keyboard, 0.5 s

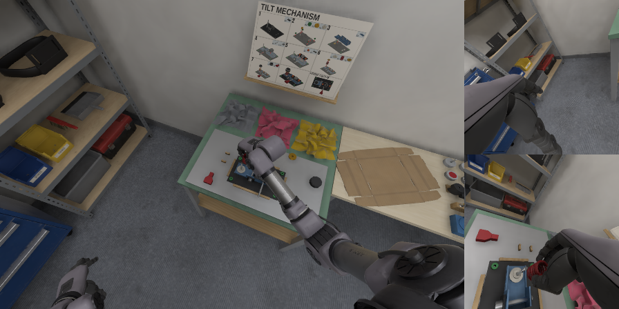R 59 756 421, 0 100 0, -58 0 81, 26, tips 14 25 124, 22 65 125, 5 68 125, -12 43 56, -28 40 51. L -448 779 -23, 0 100 0, 58 0 -81, 96, tips 15 12 123, 26 -105 124, 5 -106 125, -16 -106 122, -40 -102 103. Base. Head -36 60. Camera 1668, 0 87 50, 100 0 0

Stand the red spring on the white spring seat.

R> a13 f62 s1 x14
